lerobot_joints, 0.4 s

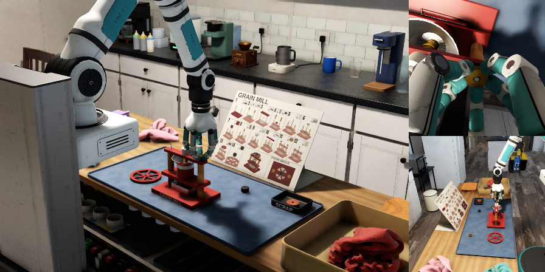R joints 4 35 119 0 27 131, 508 -27 176, -1 0 -100, -70 -71 1, 20, tips 0 -18 145, 18 -5 146, 11 14 146, -11 14 146, -17 -7 147. Torso joints 880. Base. Camera -710 -1021 804, 73 59 -34, 63 -78 0
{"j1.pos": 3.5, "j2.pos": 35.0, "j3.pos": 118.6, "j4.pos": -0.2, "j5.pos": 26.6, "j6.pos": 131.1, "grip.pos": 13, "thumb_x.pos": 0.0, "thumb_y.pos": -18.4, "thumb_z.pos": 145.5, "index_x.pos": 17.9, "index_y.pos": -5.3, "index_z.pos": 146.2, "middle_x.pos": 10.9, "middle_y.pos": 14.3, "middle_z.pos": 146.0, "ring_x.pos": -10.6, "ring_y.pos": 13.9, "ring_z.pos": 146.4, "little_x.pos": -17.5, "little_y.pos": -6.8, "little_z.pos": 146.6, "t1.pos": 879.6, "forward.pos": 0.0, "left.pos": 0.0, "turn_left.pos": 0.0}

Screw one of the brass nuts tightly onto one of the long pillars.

{"j1.pos": 3.6, "j2.pos": 34.8, "j3.pos": 118.7, "j4.pos": 0.0, "j5.pos": 26.7, "j6.pos": 142.4, "grip.pos": 14, "thumb_x.pos": 0.0, "thumb_y.pos": -19.5, "thumb_z.pos": 145.5, "index_x.pos": 19.1, "index_y.pos": -5.3, "index_z.pos": 146.3, "middle_x.pos": 11.0, "middle_y.pos": 15.5, "middle_z.pos": 146.1, "ring_x.pos": -10.7, "ring_y.pos": 15.0, "ring_z.pos": 146.5, "little_x.pos": -18.7, "little_y.pos": -6.8, "little_z.pos": 146.7, "t1.pos": 879.6, "forward.pos": 0.0, "left.pos": 0.0, "turn_left.pos": 0.0}
